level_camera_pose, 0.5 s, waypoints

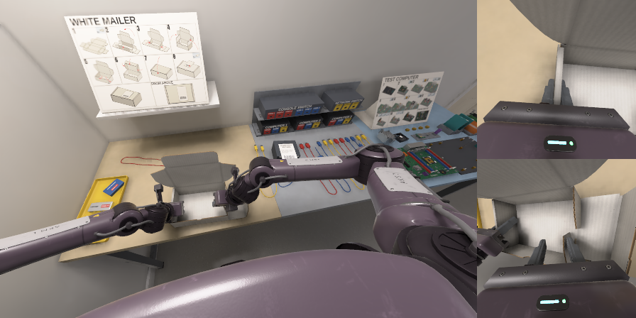R -72 614 257, -45 88 16, 88 41 23, 42. L -271 665 273, -7 83 55, 99 0 13, 9. Base. Camera 688, 0 78 62, 100 0 0
R482653314455588516588541523042 L432666318493583555599500513009 B500500500

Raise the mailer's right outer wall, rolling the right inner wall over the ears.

R500644319456589510589541521042 L433669318492582557599500513008
